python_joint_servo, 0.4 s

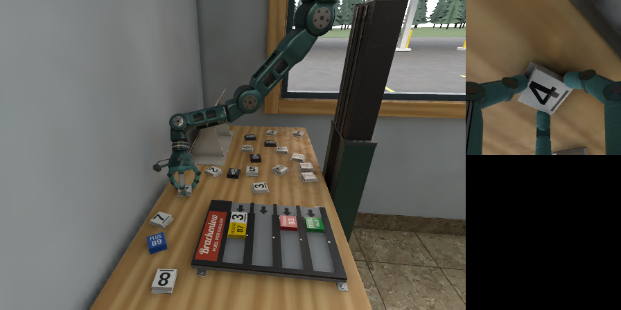R joints -18 35 45 41 -79 88, 519 218 20, 0 0 -100, 21 -98 0, 50, tips 0 -29 151, 31 18 152, -30 18 152. Torso joints 812. Base. Camera 227 975 573, 12 -88 -47, -99 -13 -1
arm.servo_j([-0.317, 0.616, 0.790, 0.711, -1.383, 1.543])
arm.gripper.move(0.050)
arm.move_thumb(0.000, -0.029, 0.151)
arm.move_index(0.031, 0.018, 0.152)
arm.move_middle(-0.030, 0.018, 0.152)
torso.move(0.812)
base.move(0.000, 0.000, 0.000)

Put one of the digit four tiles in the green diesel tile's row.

arm.servo_j([-0.345, 0.611, 0.948, 0.701, -1.577, 1.439])
arm.gripper.move(0.035)
arm.move_thumb(0.000, -0.021, 0.148)
arm.move_index(0.016, 0.009, 0.147)
arm.move_middle(-0.015, 0.009, 0.147)
